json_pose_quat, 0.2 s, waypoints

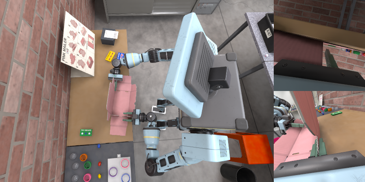R 529 -111 35, 1 96 -27, 100 -1 -1, 2. L 429 98 33, 94 0 -34, 0 100 -1, 39. Base. Camera 388 207 1092, -3 -29 -96, -100 -7 6
{"right": {"position": [0.529, -0.111, 0.035], "rotation": [0.429, -0.567, -0.558, -0.428], "gripper": 0.002}, "left": {"position": [0.429, 0.098, 0.033], "rotation": [0.573, -0.005, 0.820, -0.003], "gripper": 0.039}, "base": [0.000, 0.000, 0.000]}

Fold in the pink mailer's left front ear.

{"right": {"position": [0.528, -0.111, 0.033], "rotation": [0.427, -0.568, -0.561, -0.425], "gripper": 0.000}, "left": {"position": [0.454, 0.099, 0.041], "rotation": [0.542, -0.005, 0.840, -0.002]}, "base": [0.000, 0.000, -0.001]}
